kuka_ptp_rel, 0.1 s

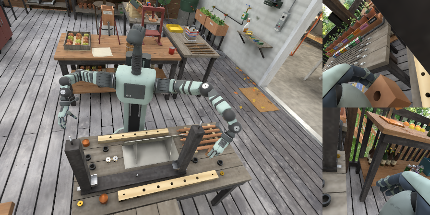R joints 121 136 77 137 66 3 -54, 298 -398 867, 21 45 -87, 91 -42 0, 81, tips 13 -10 103, 18 89 104, 3 90 105, -11 90 102. L joints 138 56 22 56 39 -61 -105, 519 495 978, -3 -9 -100, -79 62 -3, 42, tips 13 -10 104, 20 -64 105, 5 -65 105, -9 -36 47. Torso joints 655. Base. Camera 1070 69 1814, -73 11 -68, 1 99 15

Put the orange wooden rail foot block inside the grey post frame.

L: PTP_REL {A1 1.60, A2 -2.26, A3 0.37, A4 0.49, A5 0.78, A6 -0.53, A7 1.32}
L: GRIP(26.0)
L: SET_thumb({thumb_x 0.5, thumb_y -8.6, thumb_z -3.1})
L: SET_index({index_x 0.0, index_y 4.3, index_z -1.1})
L: SET_middle({middle_x -0.5, middle_y 4.3, middle_z -1.6})
